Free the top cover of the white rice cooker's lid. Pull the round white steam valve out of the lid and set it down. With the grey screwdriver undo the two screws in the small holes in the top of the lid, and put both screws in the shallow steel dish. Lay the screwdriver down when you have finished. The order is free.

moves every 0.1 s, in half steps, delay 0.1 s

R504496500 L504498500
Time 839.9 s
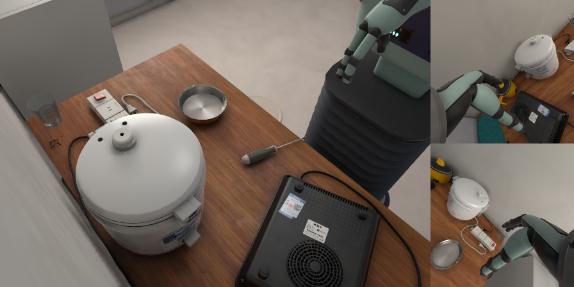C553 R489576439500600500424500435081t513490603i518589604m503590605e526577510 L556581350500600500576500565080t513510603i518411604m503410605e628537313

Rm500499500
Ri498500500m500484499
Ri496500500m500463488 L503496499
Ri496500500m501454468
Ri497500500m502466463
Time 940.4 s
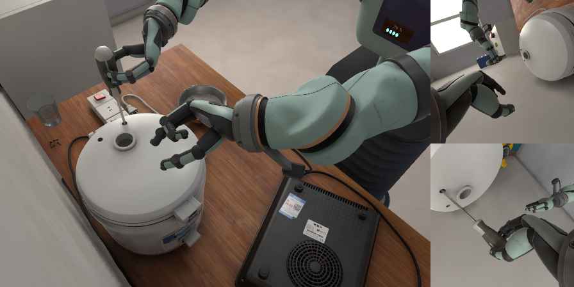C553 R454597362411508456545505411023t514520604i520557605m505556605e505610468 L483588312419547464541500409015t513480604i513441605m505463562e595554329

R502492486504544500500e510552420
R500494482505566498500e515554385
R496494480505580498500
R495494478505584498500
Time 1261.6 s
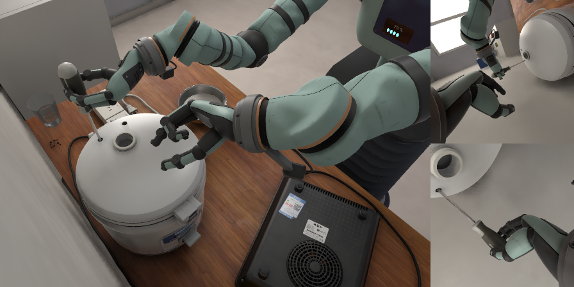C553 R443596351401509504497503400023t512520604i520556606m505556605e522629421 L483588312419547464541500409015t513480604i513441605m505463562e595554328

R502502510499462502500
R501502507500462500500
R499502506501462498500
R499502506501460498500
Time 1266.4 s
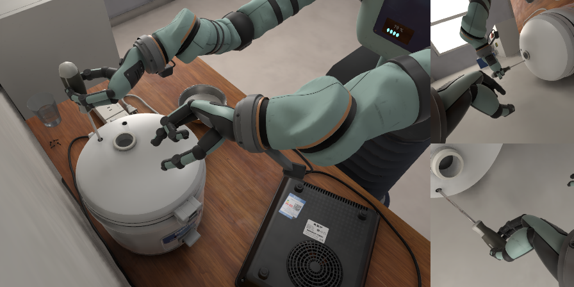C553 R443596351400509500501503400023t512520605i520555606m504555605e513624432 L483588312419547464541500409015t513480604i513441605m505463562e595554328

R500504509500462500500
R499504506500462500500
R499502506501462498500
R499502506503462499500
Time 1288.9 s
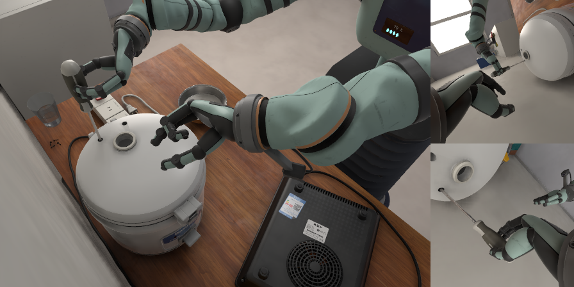C553 R443596352415508449552506415023t513520605i520556606m505555605e508621445 L483588312419547464541500409015t513480604i513441605m505463562e595554328

R497500505500464500500
R498502504500462500500
R498502504500462500500
R498500504500466500500
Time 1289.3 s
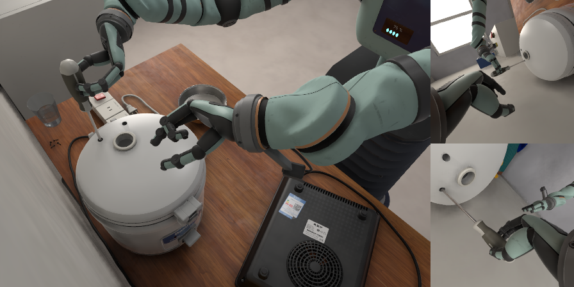C553 R443596353432509427573506432023t513520605i520556606m505555605e506616444 L483588312419547464541500409015t513480604i513441605m505463562e595554328

R502500501502478501500
hold
hold
hold
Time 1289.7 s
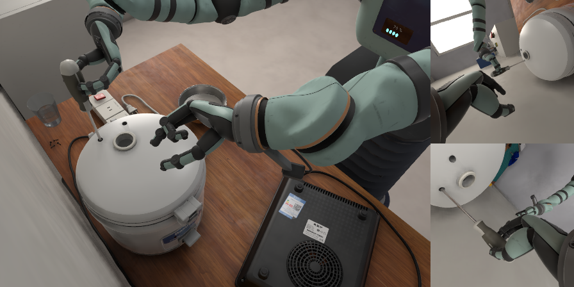C553 R443596353442508419582506443023t513520605i520556606m505555605e506611440 L483588312419547464541500409015t513480604i513441605m505463562e595554328

hold
R503498499
R503496499
R504494497
R505492498500500500500
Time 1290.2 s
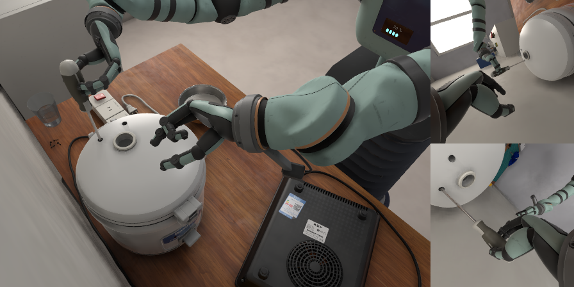C553 R443595352442509419582506443023t514520605i520556606m505555605e505610439 L483588312419547464541500409015t513480604i513441605m505463562e595554328

R505488498
R504486500
R506486501
R506486501
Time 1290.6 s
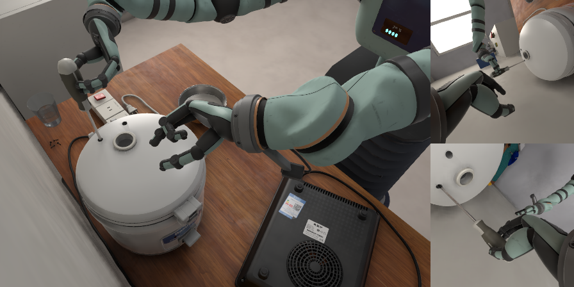C553 R443594352442509419582506443023t515520605i520556606m505555605e505610439 L483588312419547464541500409015t513480604i513441605m505463562e596554328

hold
hold
Rt501518495
hold
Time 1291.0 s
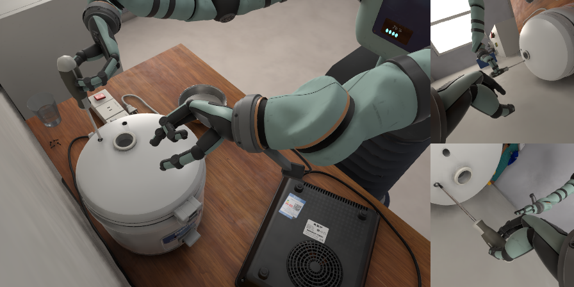C553 R443593352442509419582506443023t515520605i520556606m505555605e505609439 L483588312419547464541500409015t513480604i513441605m505463562e596554328

hold
hold
hold
hold
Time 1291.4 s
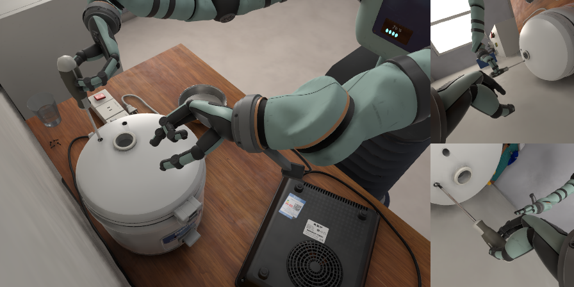C553 R443593352442509419582506443023t514520605i520556606m505555605e505609439 L483588312419547464541500409015t513480604i513441605m505463562e596554328

hold
R504496502
R503496504
hold
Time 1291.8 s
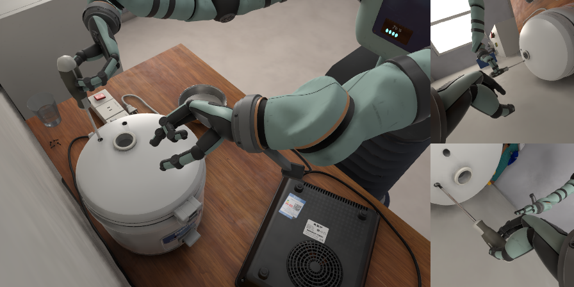C553 R443593352442509419582506443023t514520605i520556606m505555605e505609439 L483588312419547464541500409015t513480604i513441605m505463562e596554328

R503496504t500518495
hold
hold
hold
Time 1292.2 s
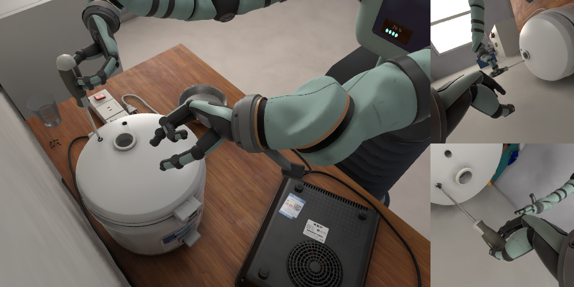C553 R442593353442509419582506443023t514520605i520556606m505555605e505609439 L483588312419547464541500409015t513480604i513441605m505463562e596554328

hold
R507494499
R507492499
R504492500
R504492500
hold
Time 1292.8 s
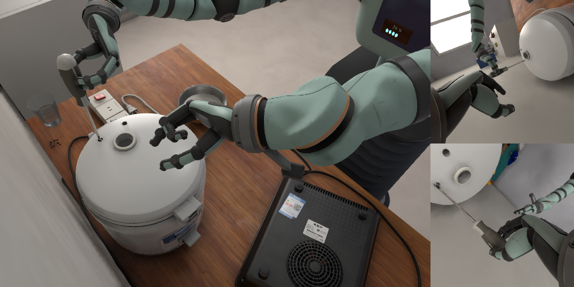C553 R442592352442509419582506443023t513520605i520556606m505555605e505609439 L483588312419547464541500409015t513480604i513441605m505463562e596554328

R504494500
hold
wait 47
R506494501
R507494499
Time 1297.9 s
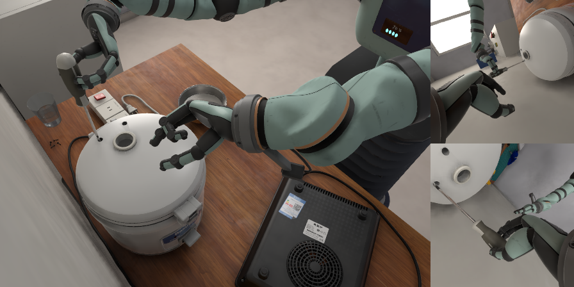C553 R442592352442509419582506443023t513520605i520556606m505555605e505608439 L483588312419547464541500409015t513480604i513441605m505463562e596554328

R507494499
R509492500
hold
R504492500
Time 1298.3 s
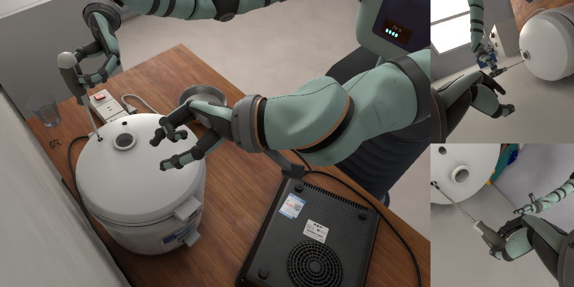C553 R443591352442509419582506443023t513520605i520556606m505555605e505609440 L483588312419547464541500409015t513480604i513441605m505463562e596554328

hold
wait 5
R504494500
R504492500
R506488501
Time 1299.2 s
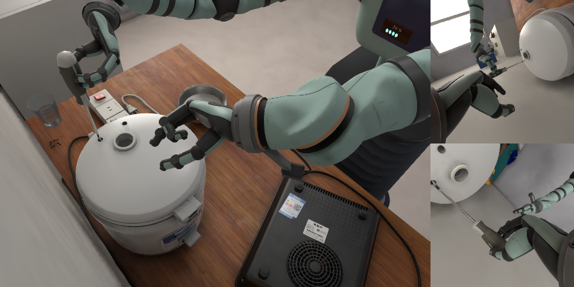C553 R443591352442509419582506443023t513520605i520556606m505556605e505608439 L483588312419547464541500409015t513480604i513441605m505463562e596554328

R506486501
R504486500
R504484502
R504482502
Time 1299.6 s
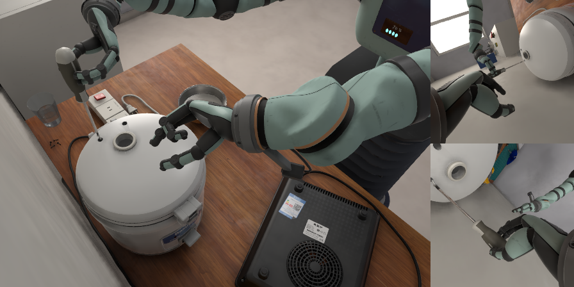C553 R443589352442509419582506443023t513520605i520556606m505556605e505607439 L483588312419547464541500409015t513480604i513441605m505463562e596554328

R504482500
hold
hold
hold
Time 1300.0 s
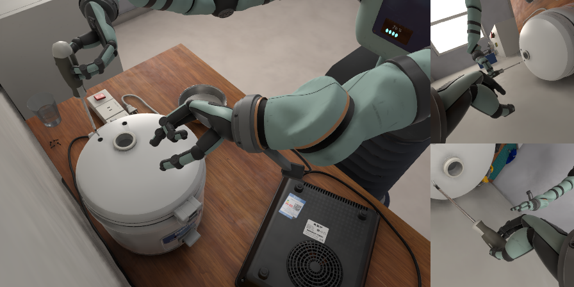C553 R443587352442509419582506443023t513520605i520556606m505556605e504606439 L483588312419547464541500409015t513480604i513441605m505463562e596554328

hold
hold
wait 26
R528490507501500498500
R553484514503502499500
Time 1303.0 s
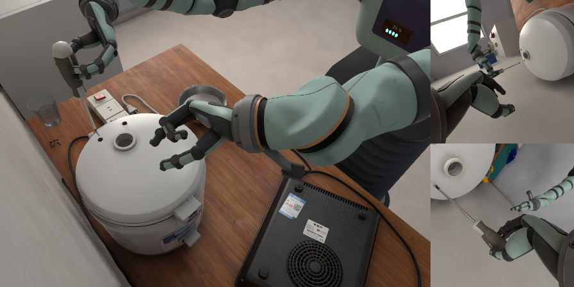C553 R444586352442509419582506443023t513520605i520556606m505556605e504606439 L483588312419547464541500409015t513480604i513441605m505463562e596554328

R575484520504502497500
R591486524507502495500
R597492525508502493500
R599496526508500493500
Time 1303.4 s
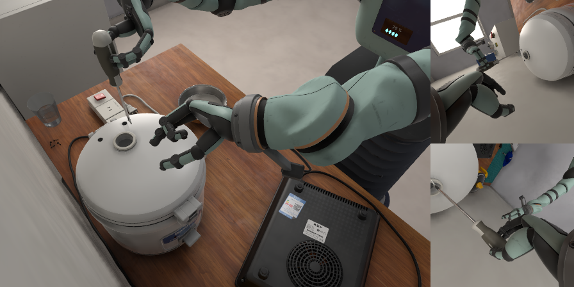C553 R460584357440514421580506440023t513520605i520556606m505556605e505612451 L483588312419547464541500409015t513480604i513441605m505463562e596554328

R598496523510500494500
R598496523510502494500
R597498525508502493500
R595504524511502490500
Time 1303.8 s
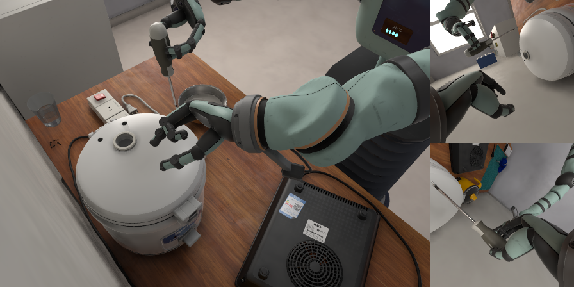C553 R481584363439522424579506439023t513520605i520556606m505556605e505613465 L483588312419547464541500409015t513480604i513441605m505463562e596554328

R582526519518504486500
R566550514524508483500
R548566507527510480500
R533574505528510478500
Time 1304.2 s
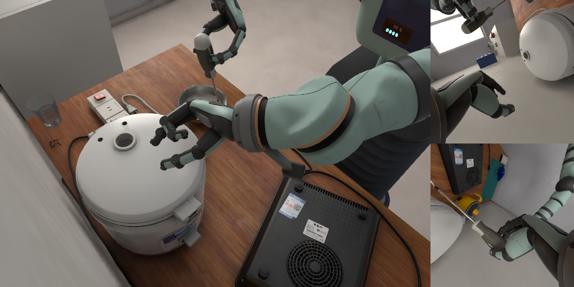C553 R497594367439540432576507435023t513520605i520556606m505556605e506608473 L483588312419547464541500409015t513480604i513441605m505463562e595554328

R529578505528510478500
R529576505528510478500
R530576503528510478500
R530574503528510478500
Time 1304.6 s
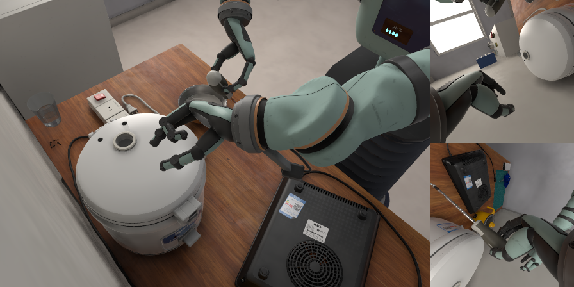C553 R503612368442563448572508431023t513520605i520556606m505556605e505607473 L483588312419547464541500409015t513480604i513441605m505463562e595554328

R528574502528510478500
R525576503527510480500
R523574502527510480500
R520572501528510478500e500520467
